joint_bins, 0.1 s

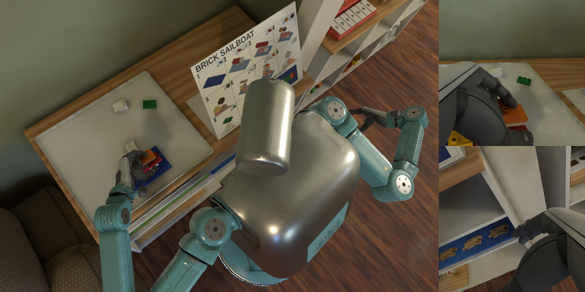R joints -53 -2 83 113 120 -93 -5, 78 -422 738, 26 79 -55, 76 -52 -40, 96, tips 15 -12 123, 21 106 124, 4 106 125. L joints 131 108 -95 142 115 -45 42, 423 235 898, -6 -76 -65, -100 9 -2, 22, tips 15 -21 124, 17 -73 125, 6 -43 74. Torso joints 78. Base. Camera 99 329 1823, 22 -29 -93, -69 -72 6

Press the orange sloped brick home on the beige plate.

128 128 128 128 128 128 128 255 128 128 128 128 128 128 128 128 128 128 128 128 128 128 128 128 58 128 128 128 128 128 128 128 128 128 128 128 128 128
